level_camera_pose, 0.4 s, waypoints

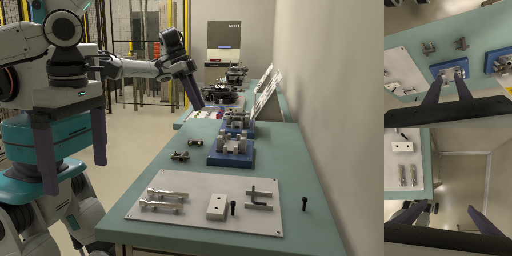R -214 254 575, 0 100 0, -35 0 -94, 128. L 26 253 1155, 40 91 -14, 30 1 95, 39. Base. Camera 1282, 0 28 96, 100 0 0
R447564394500600500465500406128 L506563539540591486530501595039 B500500500

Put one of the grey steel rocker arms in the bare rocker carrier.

R447563394 L484595525511599498526500597058
